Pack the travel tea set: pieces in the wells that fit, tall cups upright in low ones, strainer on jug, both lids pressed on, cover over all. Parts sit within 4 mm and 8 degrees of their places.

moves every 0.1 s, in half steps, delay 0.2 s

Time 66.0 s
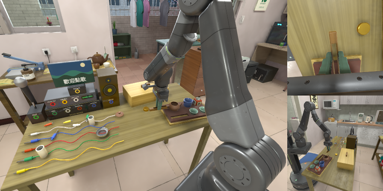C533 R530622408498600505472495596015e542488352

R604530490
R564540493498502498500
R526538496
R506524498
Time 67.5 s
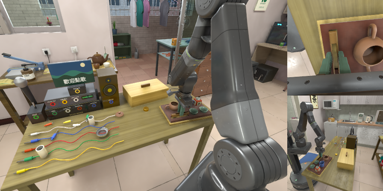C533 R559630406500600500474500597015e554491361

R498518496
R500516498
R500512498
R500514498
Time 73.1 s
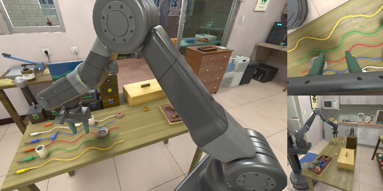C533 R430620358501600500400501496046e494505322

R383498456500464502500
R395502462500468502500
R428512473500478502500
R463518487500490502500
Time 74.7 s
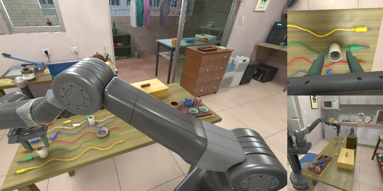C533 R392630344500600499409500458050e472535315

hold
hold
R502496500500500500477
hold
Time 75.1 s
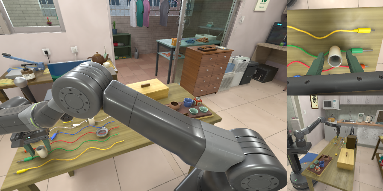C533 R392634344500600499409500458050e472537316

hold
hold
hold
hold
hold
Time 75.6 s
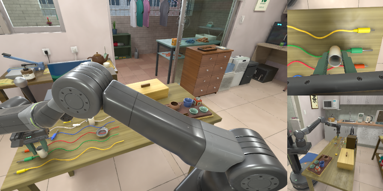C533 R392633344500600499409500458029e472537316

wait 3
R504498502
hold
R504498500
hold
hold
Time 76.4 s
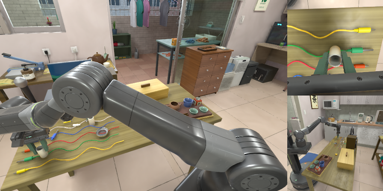C533 R392634344500600499409500458029e472536316

R506476502
R516458505
R553452518
R595462531
R617472542
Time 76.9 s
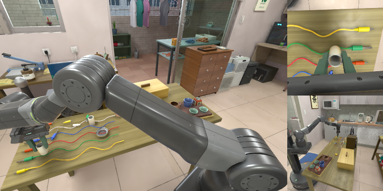C533 R395628345500600499409500458029e473533316

R625484543
R625490543
R627492543
R628494545
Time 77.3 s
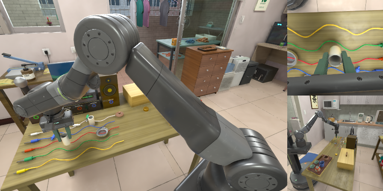C533 R420623354500600499409500458029e487513320

R628494545
R627492543
R627492543
R628494545
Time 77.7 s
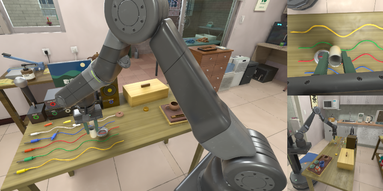C533 R448622364500600499409499458029e501500326

R626494545
R625492543
R627492543
R628494545
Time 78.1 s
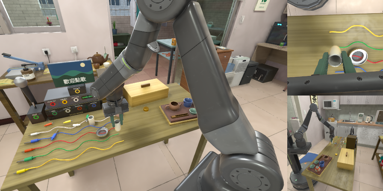C533 R475621374500600499409499458029e514491331

R626494545
R625494543
R625492543
R626494545
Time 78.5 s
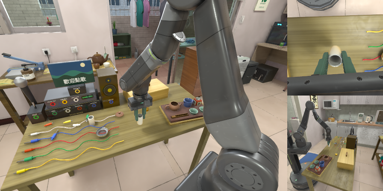C533 R503620384500600499409499458029e528486337

R626494545
R626494545
R628494545
R628494545
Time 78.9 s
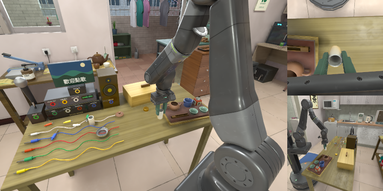C533 R531619394499600499409499458029e542484343

R626492545
R626492545
R626494547
R626496545
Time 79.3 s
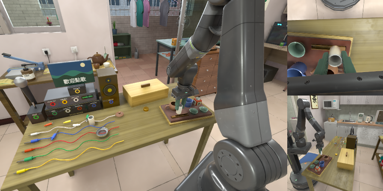C533 R558617403499600499409499458029e555483349

R626496545
R619498543
R609504540
R574514529
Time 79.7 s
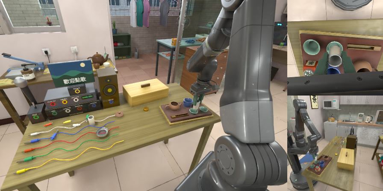C533 R586617413499600499409499458029e568486356

R539520515
R515514507
hold
hold
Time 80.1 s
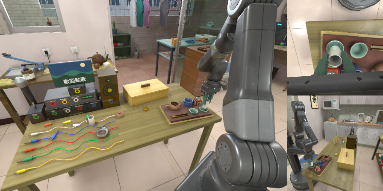C533 R600620418500600499409499458029e577491363

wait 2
R498500498
R496500496
hold
R498498498
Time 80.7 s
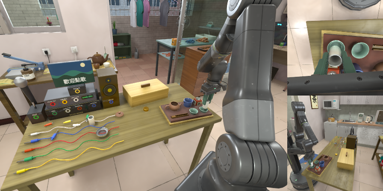C533 R600620419500600499409500458029e577491363

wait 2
R498510498502498500500
R498520496
R500526496
R500528498
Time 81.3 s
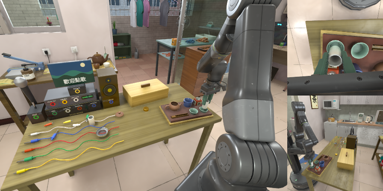C533 R600621419500600500409500458029e577492364

R500526498
R498522498
R498512498
R500506498500500500514
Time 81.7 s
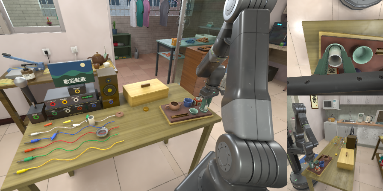C533 R600628418500600500410500457029e577495368

hold
hold
hold
hold
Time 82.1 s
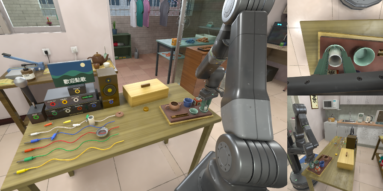C533 R600630418500600500410500457029e578496369

hold
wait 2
R500478498
R492456497
R459448493
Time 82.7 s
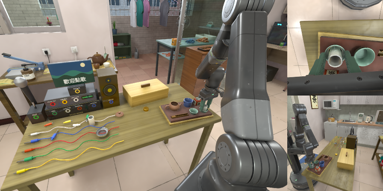C533 R600630418500600500410500457043e578496369

R423450488
R395466484
R376484481
R370496479
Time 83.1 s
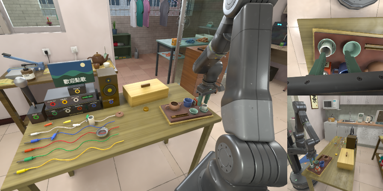C533 R591620417500600500410500457043e572490361

R370498481500500502503
R370500481
R368500480
R368498480
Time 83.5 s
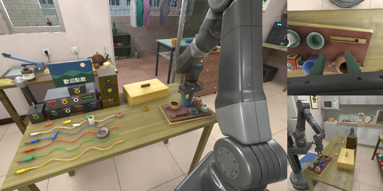C533 R563618413500600500410500457043e558487356

R370498479
R370500481
R368500482
R368500482
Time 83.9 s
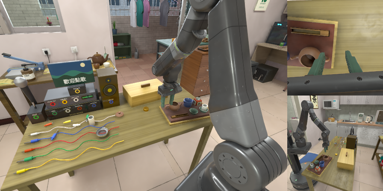C533 R535618409500600500410500457046e545487351

R370500481500500502503
R370500481
R370498481
R370498481
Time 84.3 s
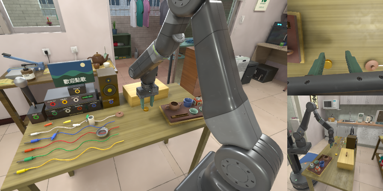C533 R506618405500600500409500457046e531490348

R370500481
R370500481
R370500481
R372500481
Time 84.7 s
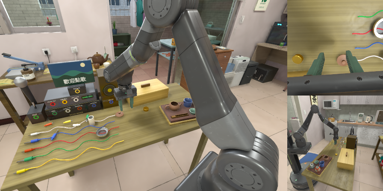C533 R473618400500600500409500458049e513498345

R372500481500500500503
R378504481
R391510484500500502500
R427516489
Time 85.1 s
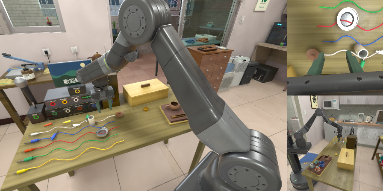C533 R448618396501600500409501458049e502506343

R464522495
R490514499
hold
hold
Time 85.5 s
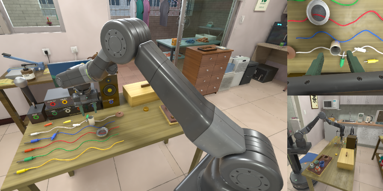C533 R431622394501600500409501458052e492517342

R502498500
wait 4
R504498502
R506496502
hold
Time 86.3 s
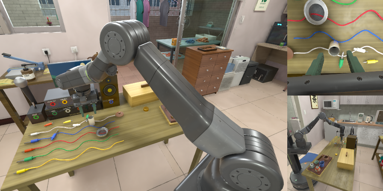C533 R430623394500600500409500458052e492517342

hold
hold
R504510500
R504524498
R504536498
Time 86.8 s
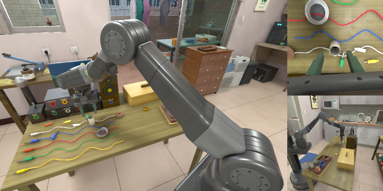C533 R431622394500600500409500458052e492517342

R504542498
R504536500
R502524500
R502512500
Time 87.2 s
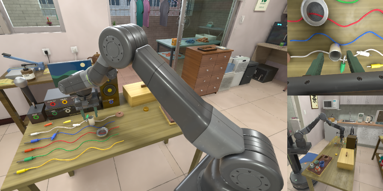C533 R431630394500600500409500458052e490520343

hold
hold
R502498500500500500475
hold
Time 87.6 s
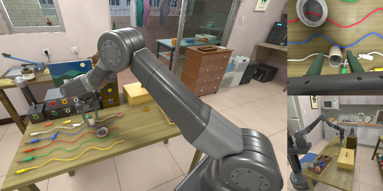C533 R431634394500600500409500458052e489522344

hold
hold
hold
hold
hold
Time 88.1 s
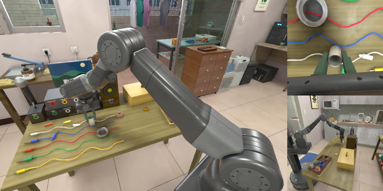C533 R431634394500600500409500458030e489522344

hold
R506478500
R516458501
R553452506
R589456512
R615466516
R625478515
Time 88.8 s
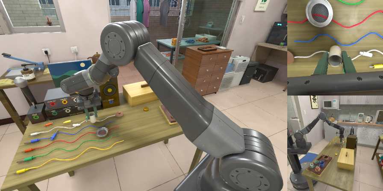C533 R436627394500600500409500458030e493516343

R629484515
R630486517
R628486517
R627486515
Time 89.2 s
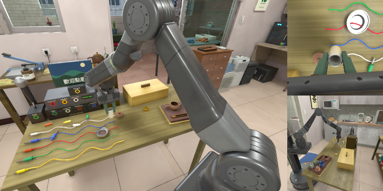C533 R462621398500600500409500458030e508502345

R629486515
R630486517
R628488517
R627488515
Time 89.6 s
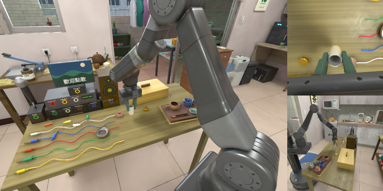C533 R490619402499600500409500458030e523493347

R627486515
R628486517
R628486517
R628486517
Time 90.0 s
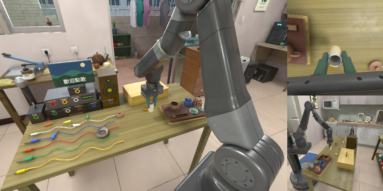C533 R519616406499600500409499458030e538487348

R627486515
R628486517
R630490517
R628496517
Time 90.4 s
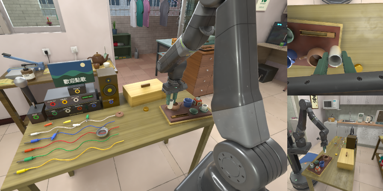C533 R547613409499600500409499458030e552484349

R617512515
R599528513
R561536510
R524536504
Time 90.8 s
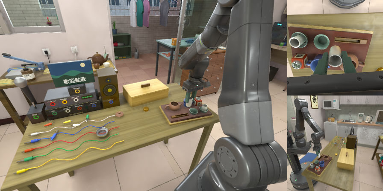C533 R574613413499600500409499458030e564485353

R506522500
hold
hold
hold
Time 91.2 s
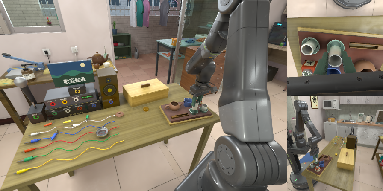C533 R583620414500600500409500458030e568488360

hold
R498500498
R496500498
hold
R498498496
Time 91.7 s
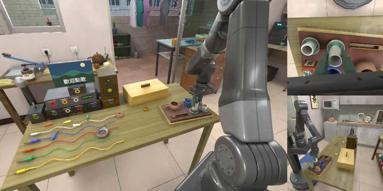C533 R582621414500600500409500458030e568489360

hold
hold
R500510498
R500520498
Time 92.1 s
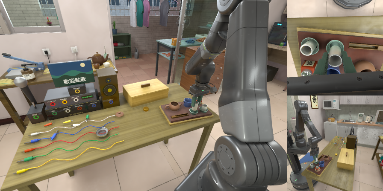C533 R582621414500600500409500458030e568488360

R500526498
R500528496
R500526498
R500520498
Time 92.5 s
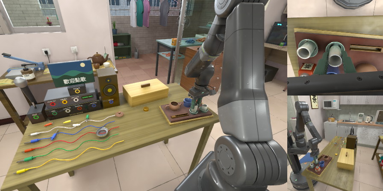C533 R582625414500600500409500458030e568490362

R498512498
R498506498500500500513
hold
hold
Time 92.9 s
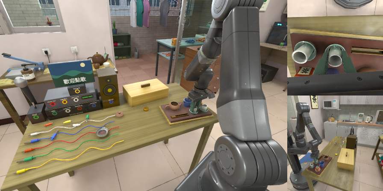C533 R582630414500600500409500458030e568493366

hold
R500498496
hold
R500498498
hold
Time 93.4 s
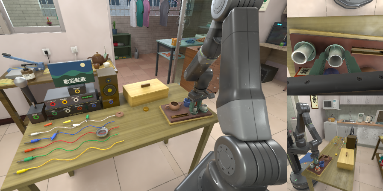C533 R582630414500600500409500458043e568493366

hold
R500478498
R494458496500500500503
R465450487500496500500
R428454477500492500506
R399472469500488500500
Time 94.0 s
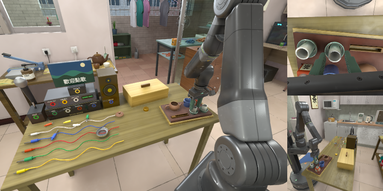C533 R581624414500600500410500457043e567491363

R383492464500486500504
R377504465500486500500
R375506463500486502504
R375508463500486502500
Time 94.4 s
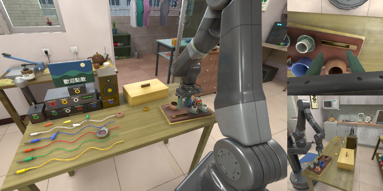C533 R558619407500600500414500449053e557486354

R377508463500486502504
R377508463500486502500
R375506463500486500505
R375508465500486500500
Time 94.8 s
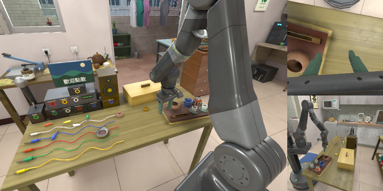C533 R531621399500600500420500440061e544486349

R375508465500486502504
R375508463500486502500
R375508463498486502504
R377508465498486502500
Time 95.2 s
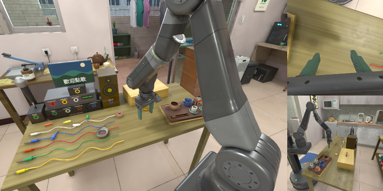C533 R504623391501600500427501432070e530488344

R377508465500486502504
R377508465500486502500
R377508465500486502503
R385512466500486502500
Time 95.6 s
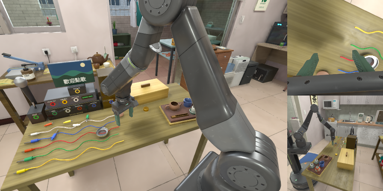C533 R476625383500600500434500425078e516494339

R397516469500488500500
R430522481500492500500
R465524491
R490514497
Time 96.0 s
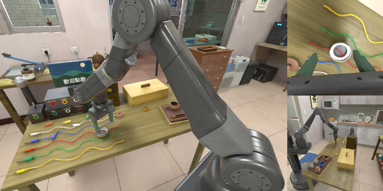C533 R452628376501600500442501419081e502502334

hold
hold
hold
hold
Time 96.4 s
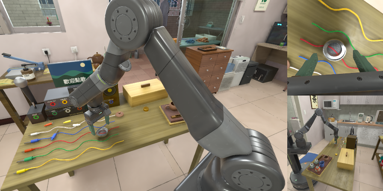C533 R449631375501600500442501418081e498505334

R504500502
R506500502
hold
hold
hold
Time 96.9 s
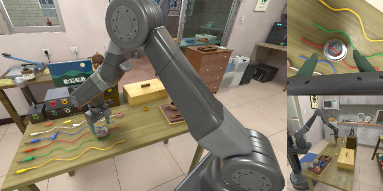C533 R450631376500600500442500418081e499505334

R502516500
R502534500498498502500
R502542500
R502536500
R502520498
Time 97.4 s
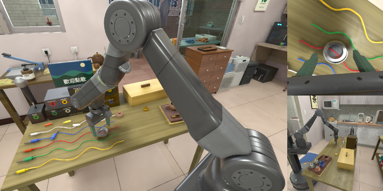C533 R450635376500600500443500418081e497507336

hold
R502498500
R502498500500500500477
hold
